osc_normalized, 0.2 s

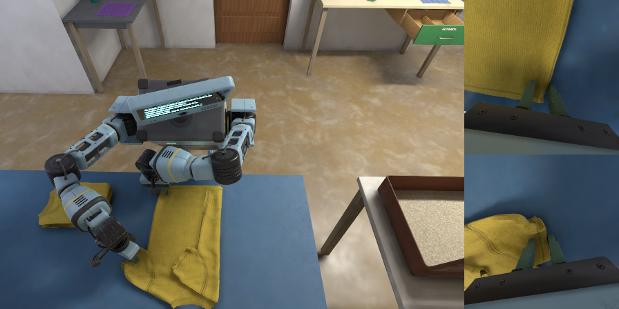R 612 -152 13, 2 5 -100, -45 -89 -6, 26. L 333 -96 13, 0 5 -100, -2 -100 -5, 26. Base. Camera 963 212 1000, -65 -1 -76, -2 100 0

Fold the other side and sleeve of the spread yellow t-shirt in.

[0.010, 0.012, 0.000, 0.000, 0.000, 0.000, 0.58, 0.004, 0.010, 0.000, 0.000, 0.000, 0.000, 0.58, 0.000, 0.000, 0.000]
